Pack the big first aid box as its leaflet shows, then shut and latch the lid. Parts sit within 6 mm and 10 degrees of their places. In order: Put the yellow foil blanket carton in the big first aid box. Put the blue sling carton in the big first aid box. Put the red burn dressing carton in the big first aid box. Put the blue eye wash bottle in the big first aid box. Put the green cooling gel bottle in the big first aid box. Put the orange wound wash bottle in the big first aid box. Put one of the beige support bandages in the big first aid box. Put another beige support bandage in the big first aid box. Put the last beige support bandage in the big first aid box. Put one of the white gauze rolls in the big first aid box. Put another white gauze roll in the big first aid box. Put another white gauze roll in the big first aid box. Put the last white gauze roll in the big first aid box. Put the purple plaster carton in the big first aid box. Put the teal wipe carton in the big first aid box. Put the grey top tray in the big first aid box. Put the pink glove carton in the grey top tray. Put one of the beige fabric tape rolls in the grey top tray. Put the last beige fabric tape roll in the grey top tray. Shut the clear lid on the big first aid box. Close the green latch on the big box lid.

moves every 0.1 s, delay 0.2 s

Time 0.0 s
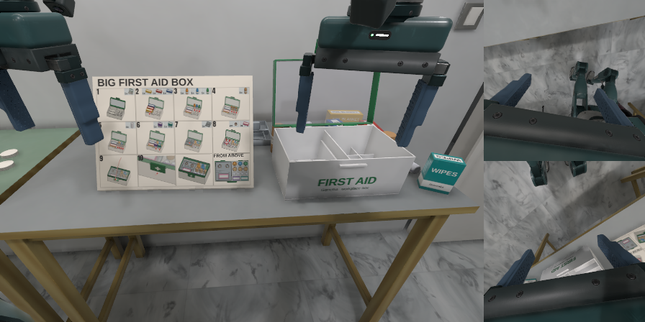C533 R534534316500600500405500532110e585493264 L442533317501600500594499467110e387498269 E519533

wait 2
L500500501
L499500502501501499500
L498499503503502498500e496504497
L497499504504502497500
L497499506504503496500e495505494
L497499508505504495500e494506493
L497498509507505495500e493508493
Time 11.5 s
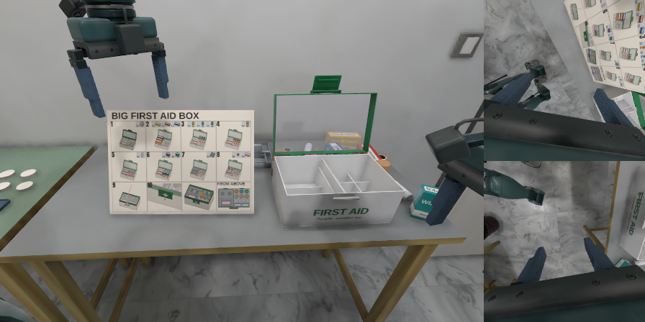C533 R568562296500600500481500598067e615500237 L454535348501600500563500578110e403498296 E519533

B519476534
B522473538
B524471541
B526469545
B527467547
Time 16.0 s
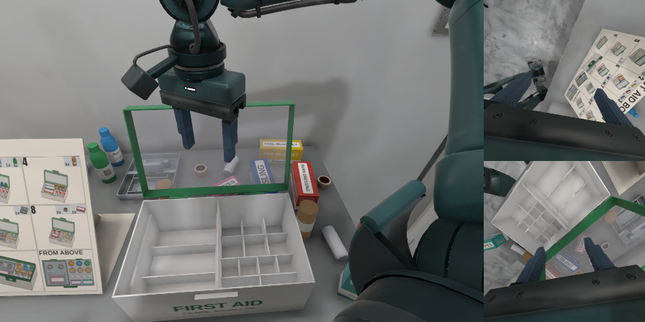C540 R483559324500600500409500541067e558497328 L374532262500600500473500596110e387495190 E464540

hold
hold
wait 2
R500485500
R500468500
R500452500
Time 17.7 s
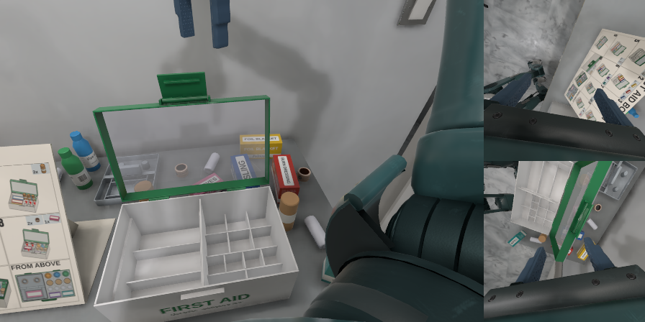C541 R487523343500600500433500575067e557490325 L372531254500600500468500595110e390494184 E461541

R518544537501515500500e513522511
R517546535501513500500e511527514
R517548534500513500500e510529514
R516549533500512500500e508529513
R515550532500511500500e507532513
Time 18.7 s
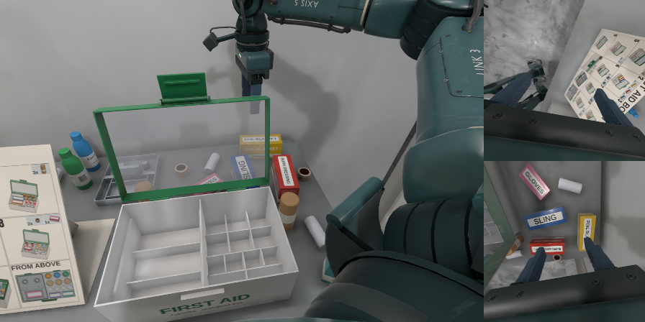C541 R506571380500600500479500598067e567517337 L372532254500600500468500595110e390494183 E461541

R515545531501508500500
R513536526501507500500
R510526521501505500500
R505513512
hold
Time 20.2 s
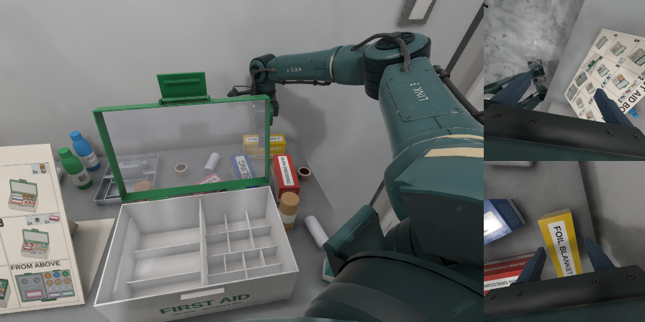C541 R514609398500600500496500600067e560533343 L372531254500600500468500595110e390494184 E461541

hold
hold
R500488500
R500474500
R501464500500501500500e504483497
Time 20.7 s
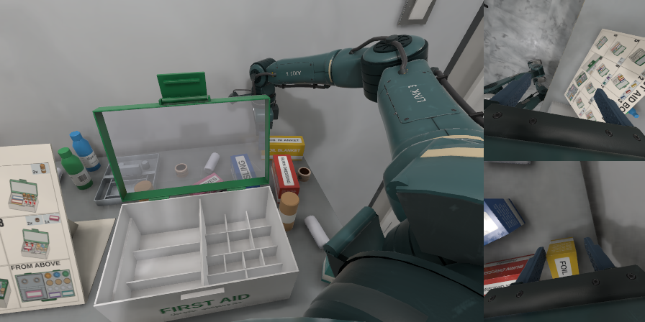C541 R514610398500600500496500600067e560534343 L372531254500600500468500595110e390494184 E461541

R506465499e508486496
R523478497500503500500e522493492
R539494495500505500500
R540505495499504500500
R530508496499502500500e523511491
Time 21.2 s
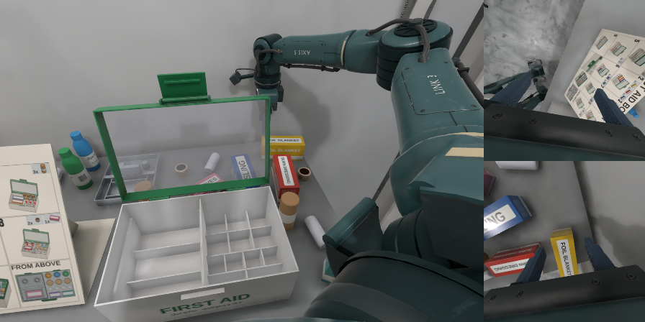C541 R518596398500600500498500600067e566528341 L372532254501600500468500595110e390494184 E461541

R516505498500501500500
hold
R500500500
hold
hold
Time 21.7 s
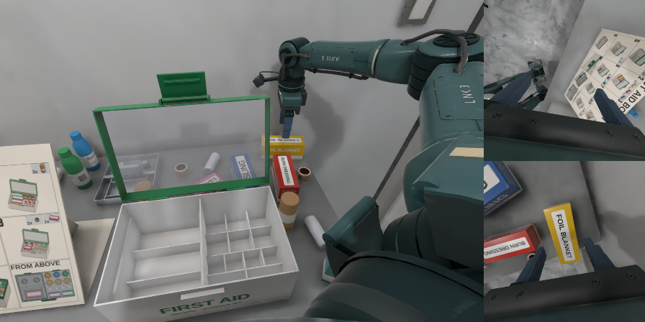C541 R532598396500600500503500600067e576531336 L372531254500600500468500595110e390494184 E461541

hold
R501514500
R501528501
R501532501
R500525500
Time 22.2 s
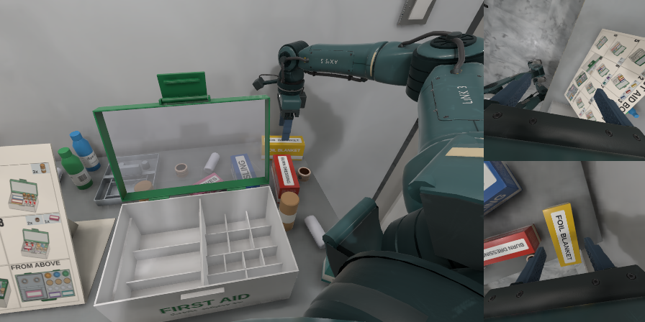C541 R532601396500600500503500600067e576532337 L372531255500600500468500595110e390494184 E461541

R500514500500500500500
R500505500
hold
hold
R500500500500500500495
hold
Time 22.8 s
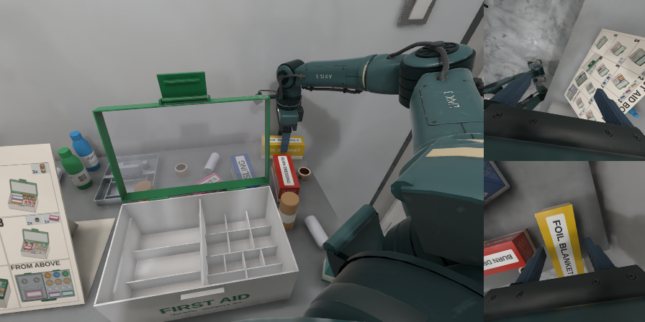C541 R532610396500600500502500600067e574535338 L372531254500600500468500595110e390494184 E461541

R500500500500500500495
hold
R500500500500500500495
hold
R500500500500500500495
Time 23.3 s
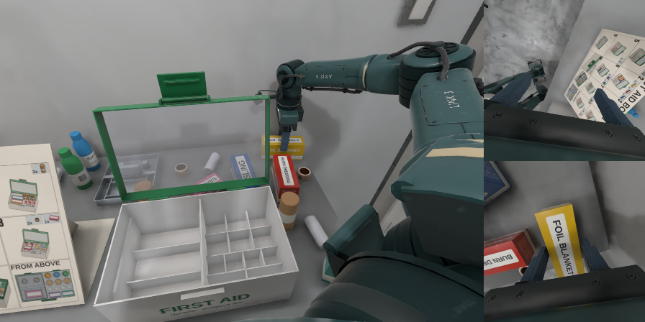C541 R532610396500600500502500600057e574535338 L372531254500600500468500595110e390494184 E461541

hold
R500500500500500500495
hold
R500493500
R500481500500500500505
R500466500
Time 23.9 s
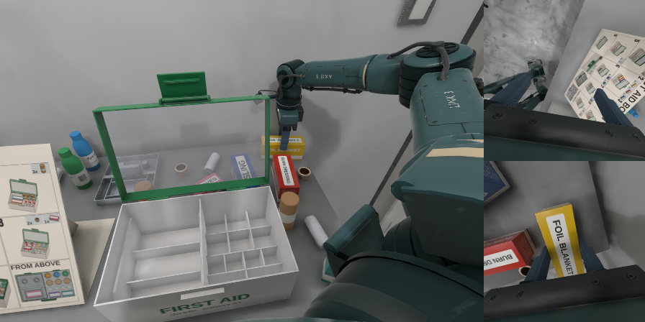C541 R532610396500600500503500600048e574535338 L372531254500600500468500595110e390494184 E461541

R500453500
R500445500
R499441500e500481497
R500440500
R499438500
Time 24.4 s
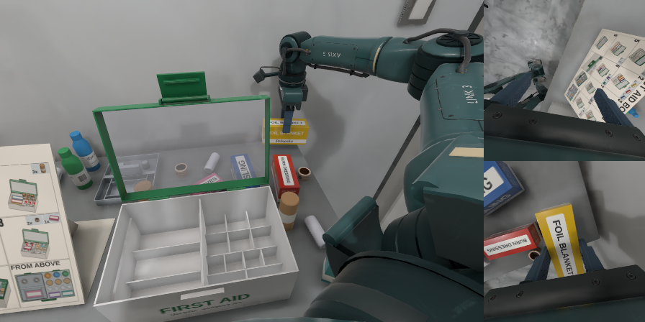C541 R532591396500600500502500600048e576531336 L372531254500600500468500595110e390494184 E461541

R500439500
R500438500
R500439500
R500438500
R498443491499500499500e484475497
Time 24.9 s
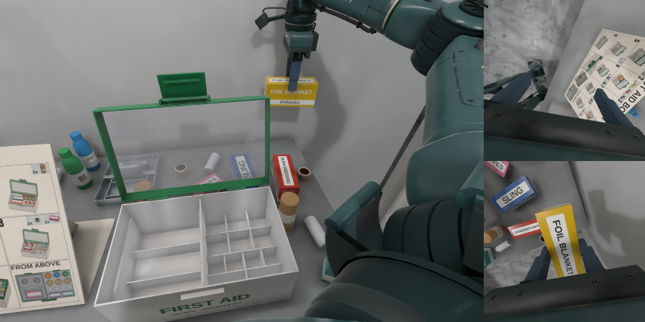C541 R532560396500600500502500600048e573521336 L372531254500600500468500595110e390494184 E461541

R495450475498499499500e496476492
R491461460497498500500e509478486
R488472449497497500500e518478481
R486483444497498500500e520481480
R483489442496498500500e518487482
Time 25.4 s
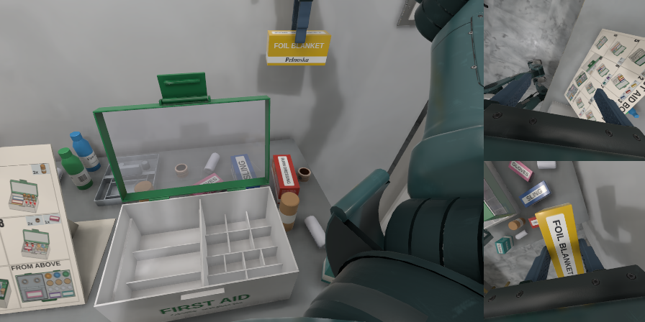C541 R530532387500600498501502600048e569508333 L372532254500600500468500595110e390494184 E461541

R480495441495498500500e514493487
R477500441496497500500e510497492
R474507443496497500500e506503499
R471512444496498500500e500503502
R469517447495498500500e496499502
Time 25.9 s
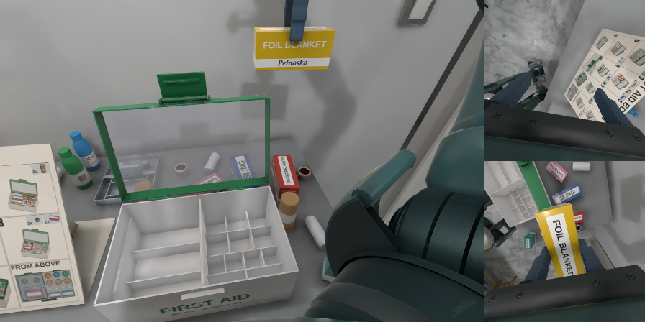C541 R521526358502600494496507600048e578502325 L372531254500600500468500595110e390494184 E461541

R467521449496498500500e492495502
R466525453496498501500e487493503
R465531457496498501500e483492504
R463534460496498501500
R462537463496498500500
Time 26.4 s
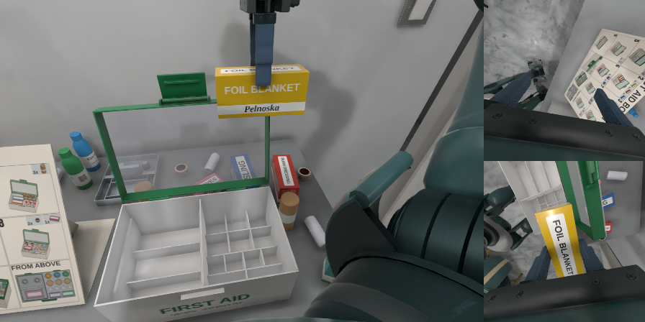C541 R505535331503599488492512599048e575501325 L372531255500600500468500595110e390494184 E461541

R462539465497498500500
R463540468497498501500e463492507
R462541468497498501500e458493506
R463541469497498501500e454497506
R464540468497498501500e451500505
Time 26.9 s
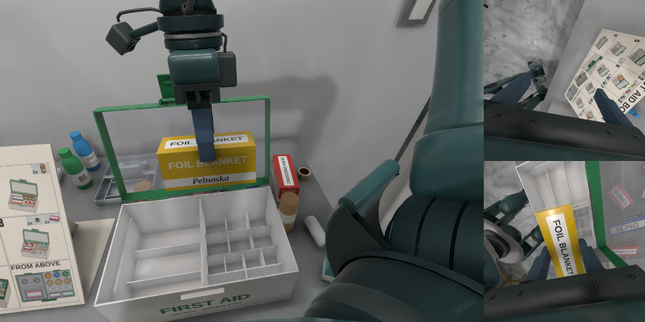C541 R486554313504599484488517598048e558496329 L372531254500600500468500595110e390494184 E461541

R465538466e449501503
R469531467498499501500e454502500
R476523471e463502497
R485514480498500501500e477502497
R493507490
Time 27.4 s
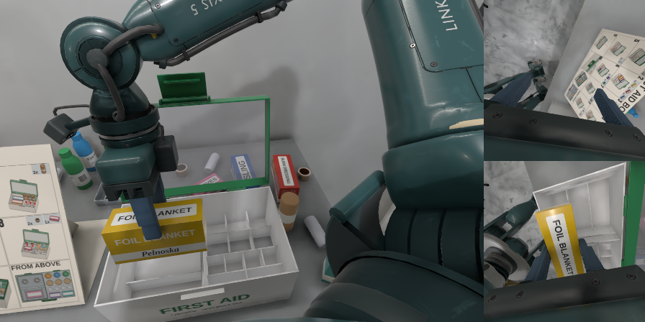C541 R468573296505598480485520597048e533495330 L372531255500600500468500595110e390494184 E461541

hold
hold
hold
R501512499501500500500
R502525498
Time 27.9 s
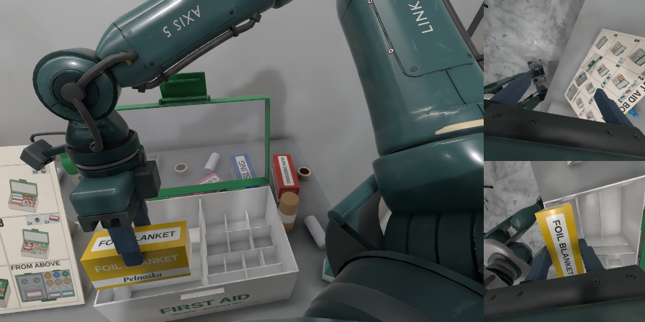C541 R464576291504598478485522596048e527495330 L372531254500600500468500595110e390494184 E461541

R501537498501499499500
R500542500
R500539500
R501532499
R501525499e487508500
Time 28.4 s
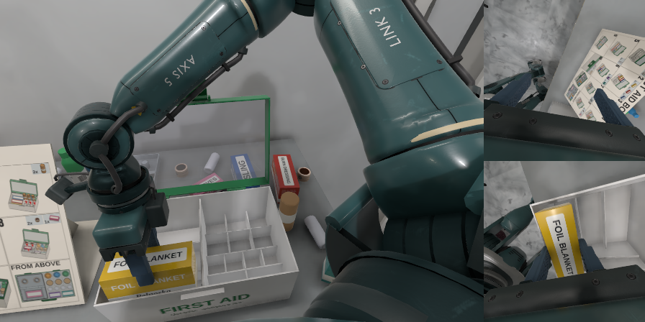C541 R464592290505598480484521596048e521500331 L372531254500600500468500595110e390494184 E461541

R501523499
R500520499
R501519498
R500511499
hold
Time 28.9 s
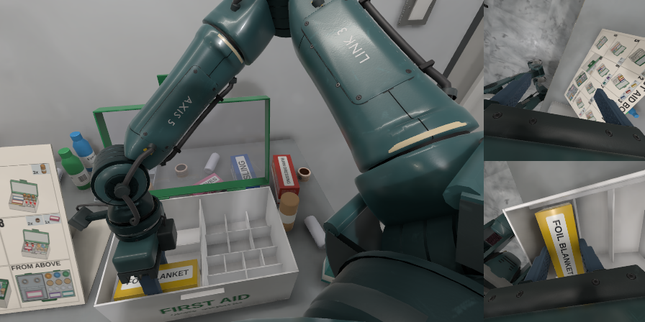C541 R465605290505598480484521596048e514506332 L372532254500600500468500595110e390494183 E461541

hold
hold
R500500500500500500510
R500500500500500500505
hold
hold
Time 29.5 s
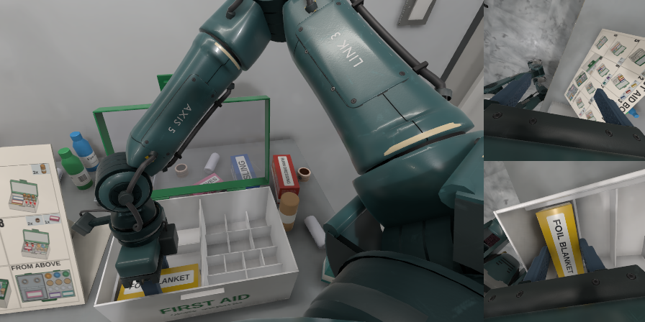C541 R465607290504598480484521597054e512507332 L372532254500600500468500595110e390494183 E461541

R500495500
R500486500
R500475500
R500465500
R500456500
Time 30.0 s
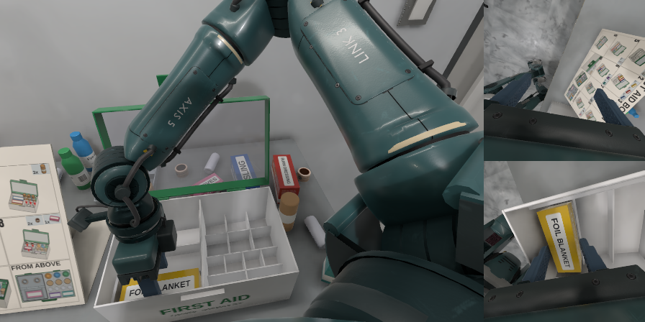C541 R465603289504598480484521597053e514506332 L372532254500600500468500595110e390494183 E461541

R499449500e522478493
R500445499
R499440499
R498441504499497500500
R494447512497490502500
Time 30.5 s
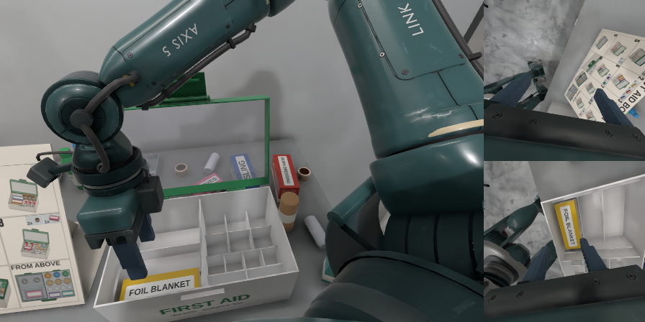C541 R465578290504598480484520597053e524496329 L372531254500600500468500595110e390494184 E461541

R489456524496484503500e508502503
R484466537496482504500e501507506
R481472547497482504500
R481477553497482504500
R483481554497483505500
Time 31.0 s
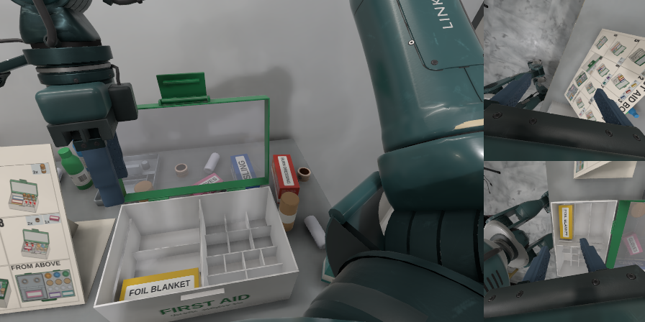C541 R460554301504597476462524589053e531494330 L372531255500600500468500595110e390494184 E461541

R485484556497483505500
R487486558498483505500e482512503
R490490558498483505500e478512501
R495495559497482505500e477515501
R500501559497481506500e475518502
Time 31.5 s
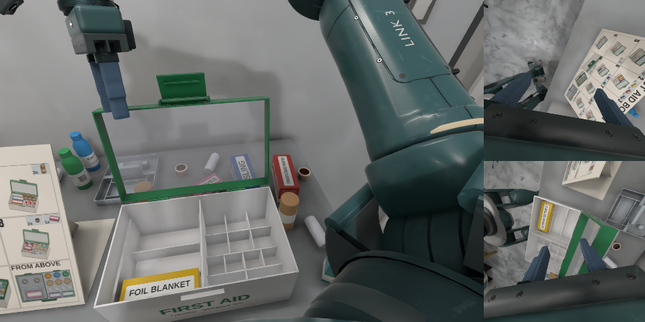C541 R452544330503596471434524572053e524501333 L372532254500600500468500595110e390494183 E461541

R507508557497479506500e478520501
R515516551497479506500e483521503
R524523545497479506500e494521507
R531530537497479506500e509520511
R537536528497480506500e524518516
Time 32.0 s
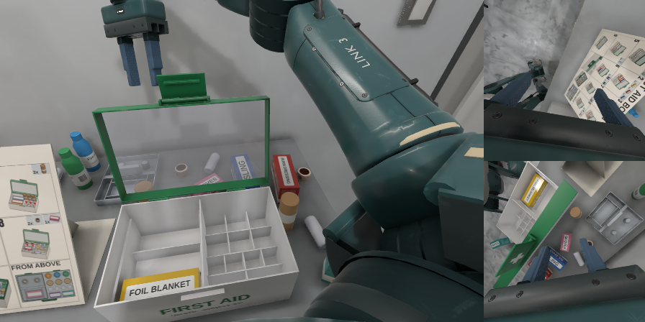C541 R456547359504594465411519542053e513511334 L372532254500600500468500595110e390494184 E461541

R541540519496482505500
R544543511496483504500
R544543504497485504500
R543544498497486504500
R543544494496486504500
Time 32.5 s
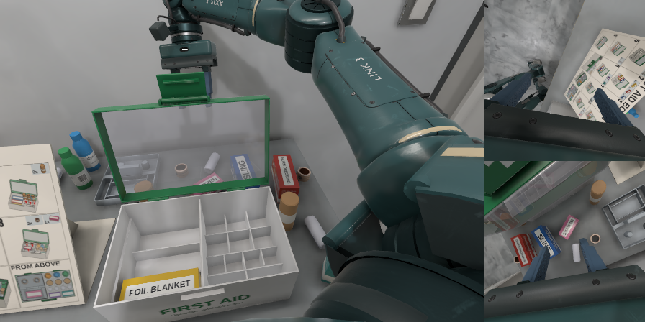C541 R476567370507592460401511509053e526521342 L372531254500600500468500595110e390494183 E461541

R541545491496487504500
R539545489496488504500e540516499
R532541489497489504500
R521534492497490503500
R511523496498493502500
